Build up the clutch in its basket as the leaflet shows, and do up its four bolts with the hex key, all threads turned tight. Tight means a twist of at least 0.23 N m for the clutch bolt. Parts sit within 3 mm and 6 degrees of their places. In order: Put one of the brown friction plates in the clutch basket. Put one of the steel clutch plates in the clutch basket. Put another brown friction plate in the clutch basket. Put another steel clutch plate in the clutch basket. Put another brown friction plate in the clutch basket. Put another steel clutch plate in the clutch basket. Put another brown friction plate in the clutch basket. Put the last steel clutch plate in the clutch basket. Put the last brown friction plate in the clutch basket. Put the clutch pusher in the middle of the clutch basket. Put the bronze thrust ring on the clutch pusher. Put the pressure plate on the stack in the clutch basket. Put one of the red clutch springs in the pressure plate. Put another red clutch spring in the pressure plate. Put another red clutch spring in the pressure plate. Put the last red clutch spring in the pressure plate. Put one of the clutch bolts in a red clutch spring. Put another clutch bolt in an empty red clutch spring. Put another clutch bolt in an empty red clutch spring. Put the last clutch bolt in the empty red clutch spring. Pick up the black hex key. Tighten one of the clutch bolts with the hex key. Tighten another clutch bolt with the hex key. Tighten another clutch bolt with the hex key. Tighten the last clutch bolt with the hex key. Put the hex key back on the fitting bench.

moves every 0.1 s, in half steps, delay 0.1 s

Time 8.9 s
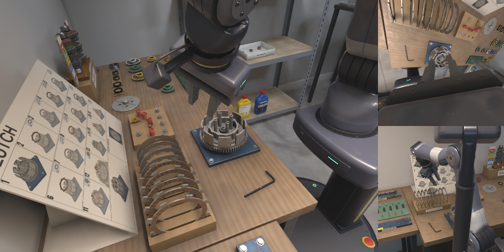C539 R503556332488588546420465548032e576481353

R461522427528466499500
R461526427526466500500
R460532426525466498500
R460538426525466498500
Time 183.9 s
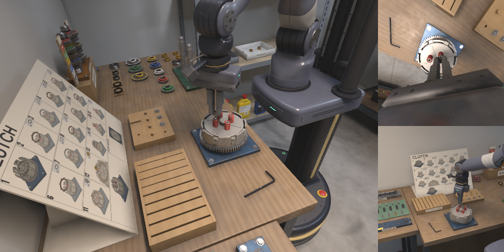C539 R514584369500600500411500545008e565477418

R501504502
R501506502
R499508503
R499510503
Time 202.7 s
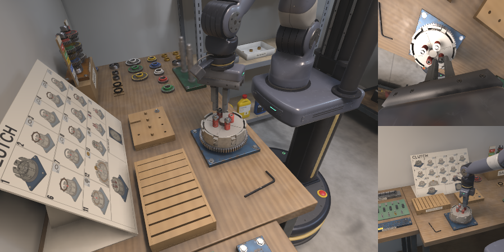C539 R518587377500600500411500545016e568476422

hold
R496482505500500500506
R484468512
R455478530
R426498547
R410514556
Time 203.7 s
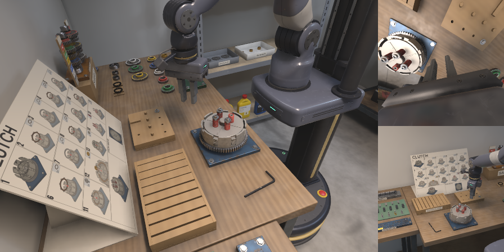C539 R492588393501600500411501545022e552481424

R418542554
R421540552
R427536546
R442528536
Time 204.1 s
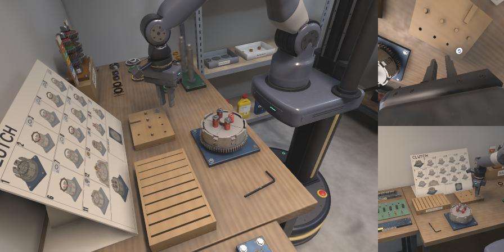C539 R474597404501600500411501545022e537489426

R462520526
R482508513
hold
hold
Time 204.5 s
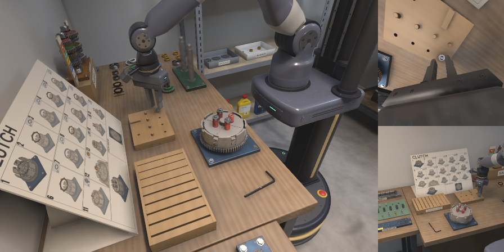C539 R467601409500600500411500545022e533492427

hold
hold
hold
R503498501
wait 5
R501506502500500500491
R502512503
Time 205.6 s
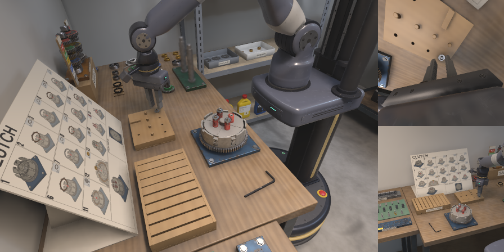C539 R467601408500600500411500545022e533492427

R502516503
R501514502
R501512502
R501510502
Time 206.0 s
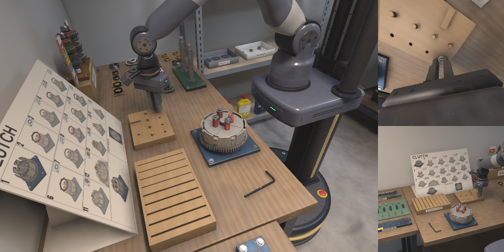C539 R467605409500600500411500545013e532494427

R501506502
hold
R501500502500500500486
hold
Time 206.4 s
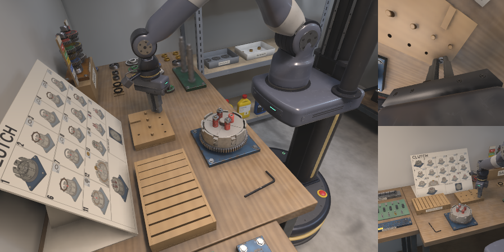C539 R467606409500600500411500545013e531494427

hold
hold
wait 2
R503476501
R506450498
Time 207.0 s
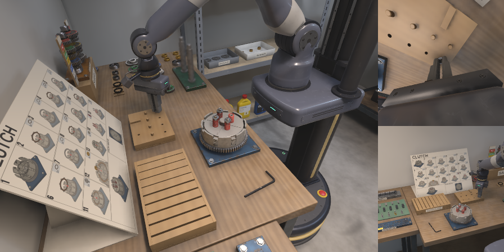C539 R467605409501600500411500545008e532493427

R520424490
R537410479
R550398474
R555396470
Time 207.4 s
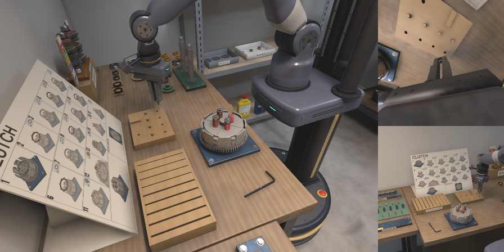C539 R472588406500600500411500545008e544484428

R563404465
R572418457
R584448450
R592480447
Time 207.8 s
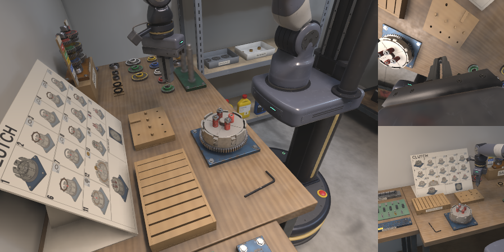C539 R486569397500600500411499545008e560477429

R592508447
R591526445
R591534445
R591536445
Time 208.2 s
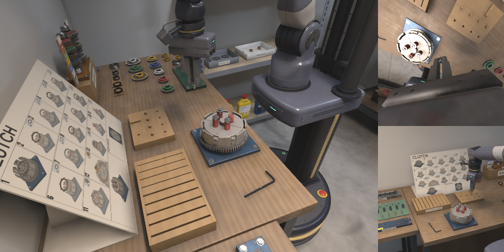C539 R506572385500600501411499545008e569474427

R587536447
R579534453
R554534469
R525532487
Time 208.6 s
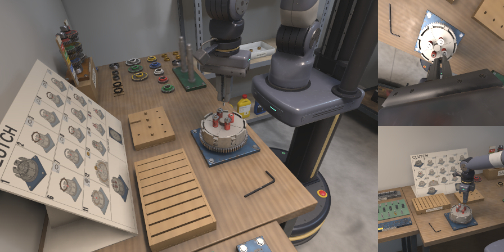C539 R524580374500600501411499545008e573474424

R508520497
hold
hold
hold
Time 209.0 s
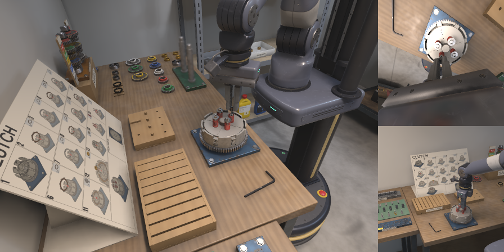C539 R526583373500600500411500545008e572474423

hold
hold
R498500504
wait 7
R501502502
R501504502
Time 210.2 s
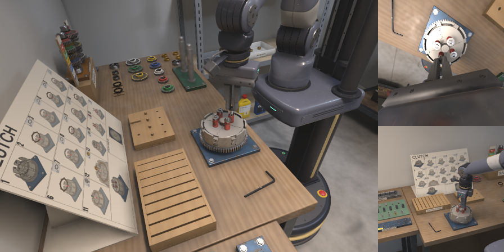C539 R526583373500600500411500545008e572474423

R499504503
R499506503
R501508502
R501510502
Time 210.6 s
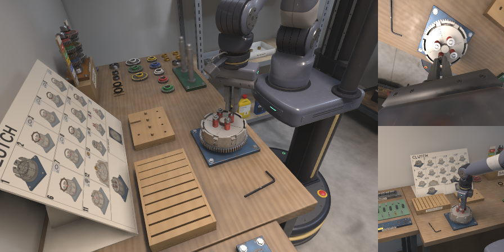C539 R526585373500600500411500545008e572475422

R501510502
R499508503
hold
R501498502500500500510
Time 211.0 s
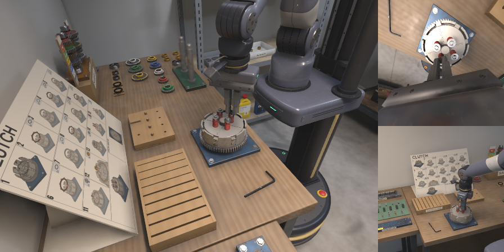C539 R526587373500600500411500545008e571475422

R501498502500500500508
hold
hold
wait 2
R501482497500492500509
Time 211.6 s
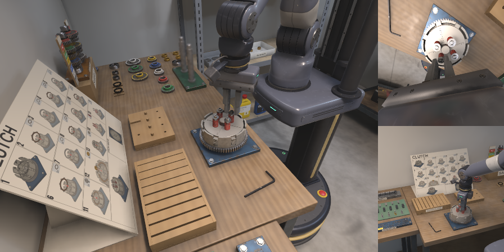C539 R526587373500600500411500545016e571475422

R504468491500480500500
R511474476500456500500
R519490462500432500500
R521500454500420500500
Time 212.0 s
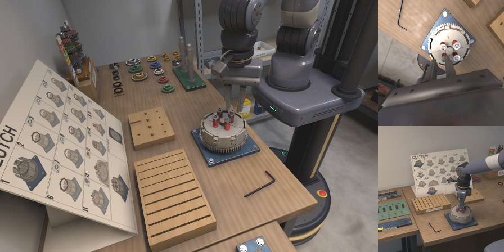C539 R528582368500600500401500515025e573475421

R521504454500418500500
R519508455500418500500
R519514455500416500500
R521520454500416500500
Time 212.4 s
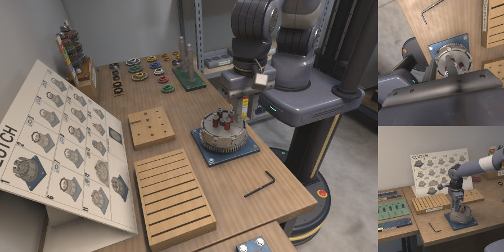C539 R532584357500600501411500454025e572477415

R521524454498418501500
R519524455498418501500
R519524455500418500500
R521524454500418500500
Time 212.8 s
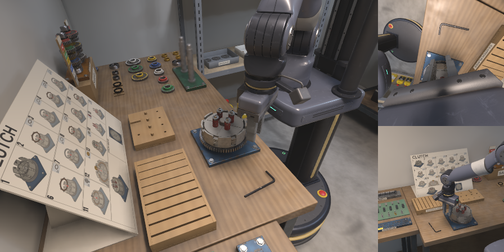C539 R537589347499600501454500411025e570480407

R521524454499418498500
R519524455499418498500
R519526455498418501500
R518536461498426501500
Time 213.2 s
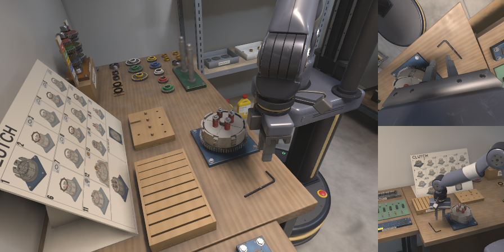C539 R541595336500600500514500401025e570485398

R516546466500438500500
R509548480500462500500
R503540493498484501500
R501522502
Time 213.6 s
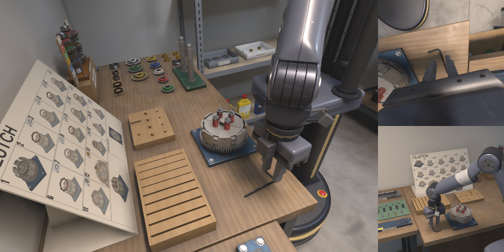C539 R543605331500600500544500410025e568490390

R501506502
hold
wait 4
R499502503500500500489
R499506503
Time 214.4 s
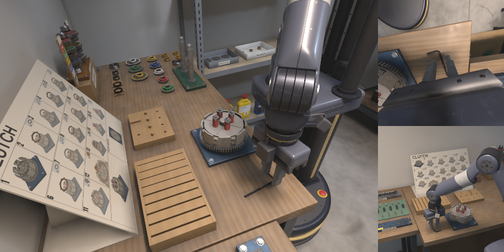C539 R543606331499600500544500410025e568491390

R501510502
R501510502
R501510502
R501510502
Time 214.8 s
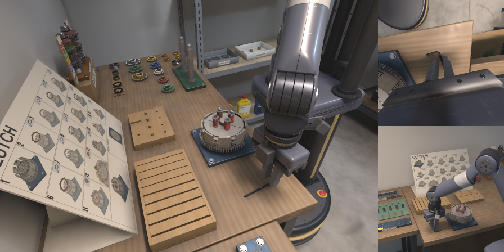C539 R543608331499600500544500410014e568492389

R501510502
R499510503
R499510503
R501510502
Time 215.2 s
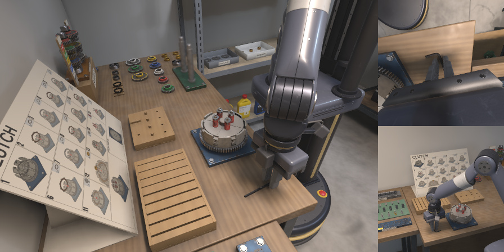C539 R543611331499600500544500410014e567493387

R501510502
R501508502
R501498502
hold
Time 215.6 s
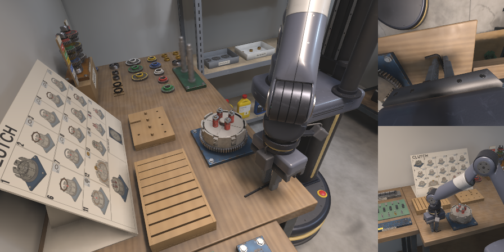C539 R543612331499600500544500410015e567493387

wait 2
R499498503
hold
R499498503500500500485
hold
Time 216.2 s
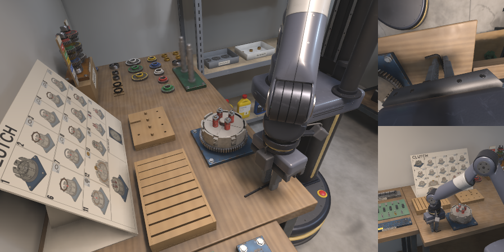C539 R543612331500600500544500410014e567493387

hold
hold
hold
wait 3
R501474502
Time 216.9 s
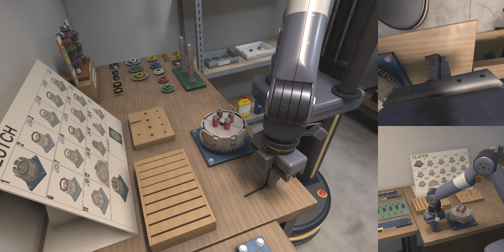C539 R543612331500600500544500410005e567493387

R499450503499504498500
R490442506499524498500
R479446511500548500500
R471454514500568500500
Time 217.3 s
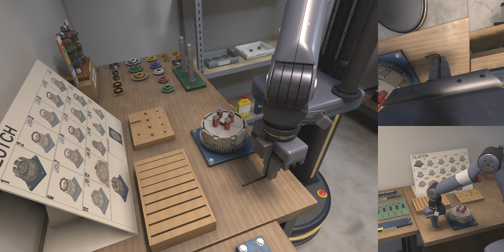C539 R541601332500600500527500404005e568489393

R465466515500578500500
R463472516500582500500
R465472515500582500500
R465470515500582500500
